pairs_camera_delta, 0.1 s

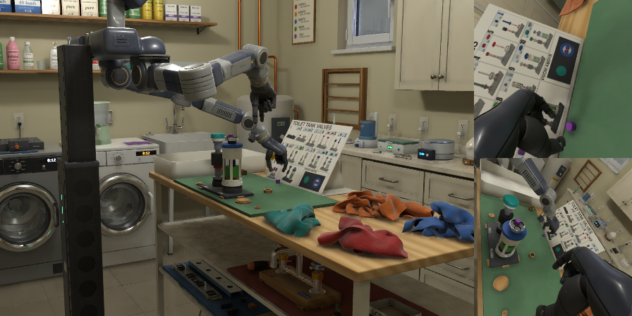R 75 -134 1801, 0 99 15, 30 -14 94, 46, tips 15 5 124, 15 89 126, 6 43 74, -10 40 66, -21 39 60. L 171 47 2231, 5 92 39, -98 -4 21, 21, tips 15 -21 125, 15 -72 125, 7 -43 74, -10 -40 66, -22 -39 59. Base. Camera 451, 0 -99 -15

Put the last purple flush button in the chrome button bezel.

R: position x=+0 y=+0 z=+0 grip=-1 thumb thumb_x=+0 thumb_y=+0 thumb_z=+0 index index_x=+0 index_y=+1 index_z=+0 middle middle_x=+0 middle_y=+0 middle_z=+0 ring ring_x=+0 ring_y=+0 ring_z=+0 little little_x=+0 little_y=+0 little_z=+0 | L: position x=+1 y=+6 z=+0 rotation rx=+0.0 ry=+0.3 rz=-0.3 grip=+1 thumb thumb_x=+0 thumb_y=+1 thumb_z=+0 index index_x=+0 index_y=+0 index_z=+0 middle middle_x=+0 middle_y=+0 middle_z=+0 ring ring_x=+0 ring_y=+0 ring_z=+0 little little_x=+0 little_y=+0 little_z=+0
